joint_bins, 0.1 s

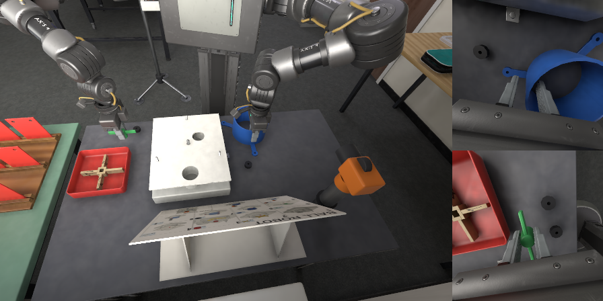R joints 98 35 -119 112 -65 -4 58, 471 -261 61, 1 0 -100, -96 -29 -1, 23. L joints 101 28 -127 131 -60 -12 -69, 380 219 64, 0 1 -100, -97 -24 0, 34. Torso joints 715. Base. Camera 906 170 667, -58 -5 -81, -16 99 5

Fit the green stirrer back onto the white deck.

136 124 130 131 125 136 135 0 130 128 129 129 127 130 129 79 124 128 128 128
